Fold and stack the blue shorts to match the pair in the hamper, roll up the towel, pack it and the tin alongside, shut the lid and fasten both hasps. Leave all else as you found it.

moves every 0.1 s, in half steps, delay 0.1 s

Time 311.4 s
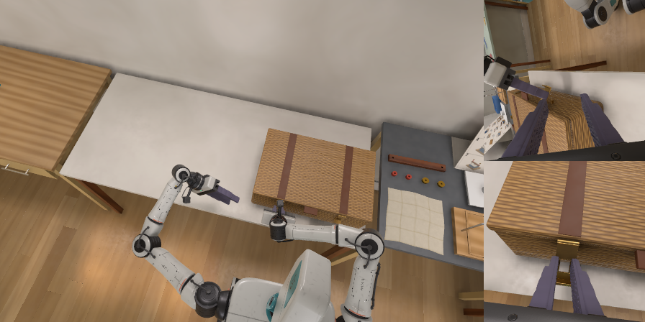C563 R550817350514582555597500475020e609735296 L500800352576561478440579512054e418784304

R502516506
R502514508
R502514508
R502512508
R503510510
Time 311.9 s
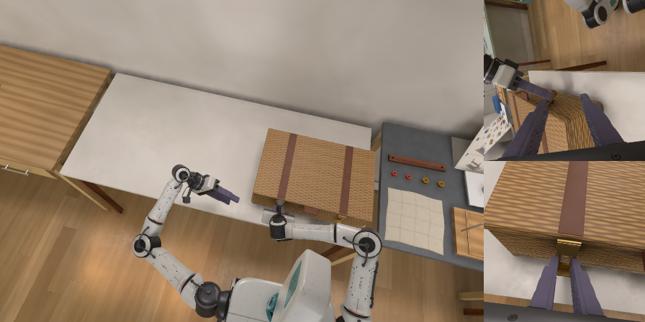C563 R550821351514582555597500475020e609737298 L500800352576561478440579512054e418784304

R503508512
R503508512
R503506512
R503504510
R502502508
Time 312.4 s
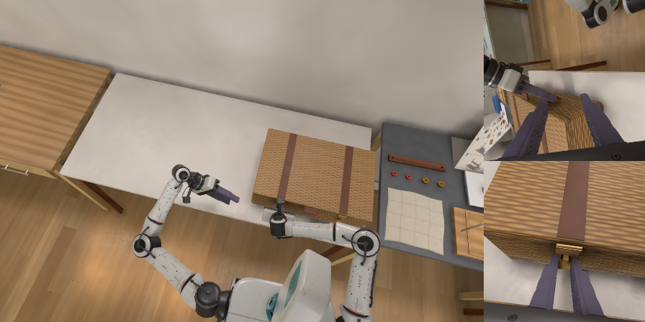C563 R551823354514582555597500475020e609739299 L500800352576561478440579512054e418784304

R505500509
hold
R505498511
hold
hold
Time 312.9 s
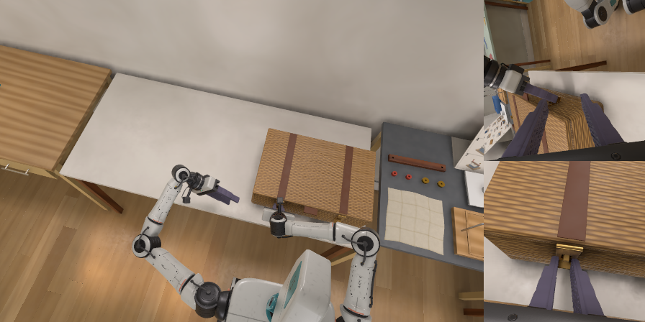C563 R551824354514583554597500475020e609740299 L500799352576561478440579513054e418784304

hold
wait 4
R501486496502500499505e498484492 L496498501500500500508
R497474482502500499510 L489496499500500500516
R494470471502500499500 L487496497
R496470468502500499527 L487496497500500500526
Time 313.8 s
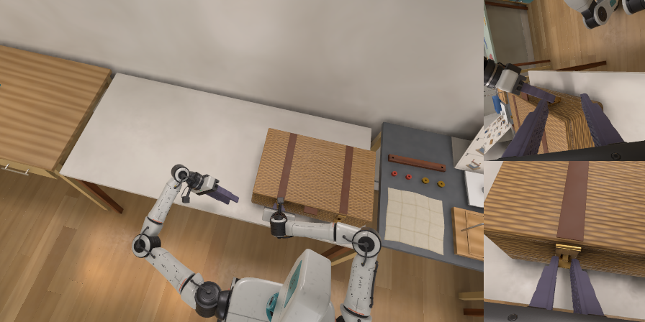C563 R551822354514582555597500475020e609737297 L500799352576561478440579512054e417784303

R500470469500500500500 L487496497
R506470467500500500516 L486494495500500500521
R514470467 L484494496
R520470466500500500516 L484494496500500500510
R529470463 L484494496
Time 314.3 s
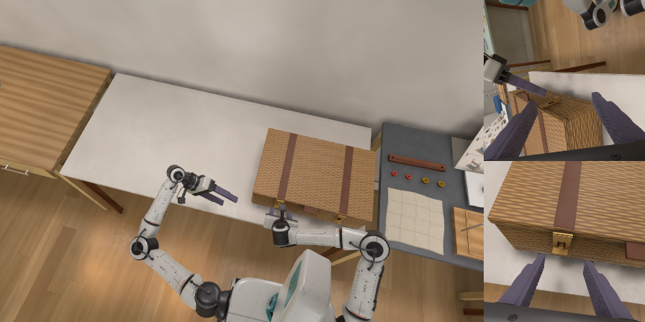C563 R551814345514582556597500476063e612731293 L496798351576561479440579513089e416783301

R535470460498502501516 L484494494500500500509
R543468459 L484494494
R551468457499500498517 L484494494500500500510
R558468455 L482494494
R562468454498500501516e566486445 L482494494500500500510
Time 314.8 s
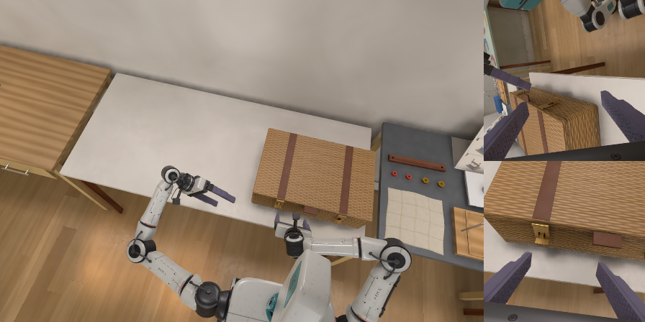C563 R563804333514582556597500475112e624726285 L491796350576561479440579512118e414782299

R569468455 L482494494
R567468457 L481494493
R542482472499502498500 L488496495
R514494492
R501500502
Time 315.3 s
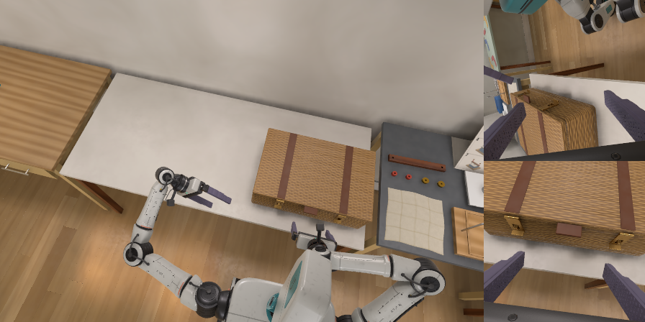C563 R579796322513582556597501476128e642725270 L486794348576561479440579512128e412781296

hold
hold
hold
hold
hold
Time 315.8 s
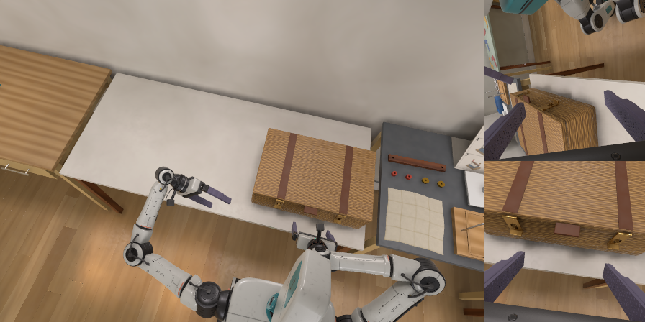C563 R579796322514582555597500475128e641725270 L486795348576561479440579512128e412781296

hold
hold
hold
hold
hold
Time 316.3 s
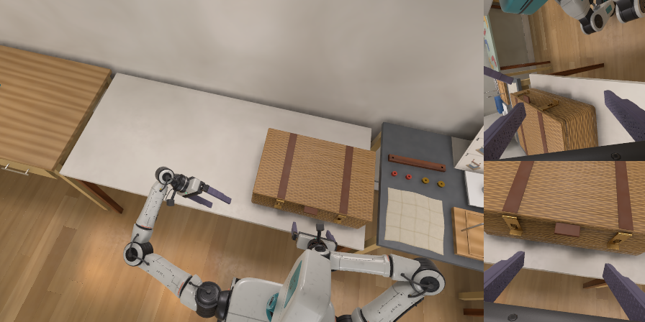C563 R579796322514582555597500475128e641725270 L486795348576561479440579512128e412781296

done
